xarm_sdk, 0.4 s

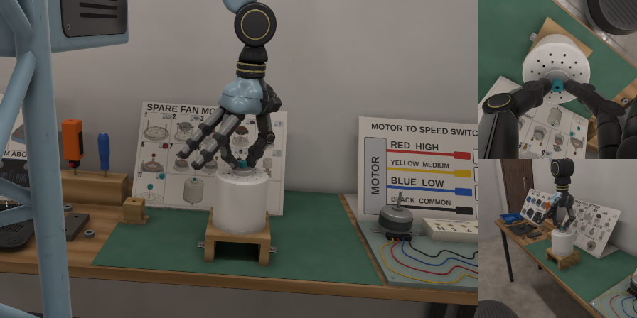R 563 -232 1004, 0 2 -100, -56 83 1, 17, tips 0 -20 177, 30 121 160, 0 20 179, -30 125 157. Base. Camera -286 -278 1285, 95 6 -32, 9 -99 6
arm.set_servo_cartesian([562.8, -232.1, 1004.4, 179.2, 0.7, -145.8])
arm.set_gripper_position(96)
arm.move_thumb(0.0, -20.3, 176.6)
arm.move_index(30.3, 121.3, 160.1)
arm.move_middle(0.0, 20.1, 178.8)
arm.move_ring(-30.3, 124.5, 157.0)
base.move(0.0, 0.0, 0.0)

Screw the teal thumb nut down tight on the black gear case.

arm.set_servo_cartesian([562.8, -232.1, 1004.1, 179.2, 0.7, -145.8])
arm.set_gripper_position(0)
arm.move_thumb(0.0, -16.8, 174.6)
arm.move_index(30.3, 117.2, 163.5)
arm.move_middle(0.0, 13.5, 176.3)
arm.move_ring(-30.3, 116.2, 163.7)
